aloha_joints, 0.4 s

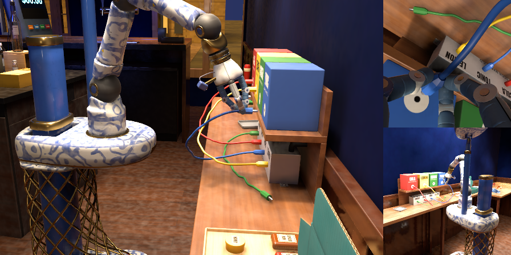R joints 26 16 0 96 19 50 -137, 562 -169 241, 40 8 -91, -21 98 0, 8, tips 0 -26 146, 4 1 147, -6 2 147. Torso joints 546. Base. Camera 623 -1240 503, -18 94 -29, 98 20 1
[0.448, 0.287, 0.006, 1.671, 0.329, 0.865, -2.397, 0.06, 0.000, -0.026, 0.146, 0.004, 0.001, 0.147, -0.006, 0.002, 0.147, 0.546, 0.000, 0.000, 0.000]

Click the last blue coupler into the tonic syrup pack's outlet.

[0.431, 0.328, 0.006, 1.593, 0.306, 0.906, -2.366, 0.18, 0.000, -0.004, 0.135, -0.026, -0.015, 0.119, 0.026, -0.015, 0.120, 0.546, 0.000, 0.000, 0.000]
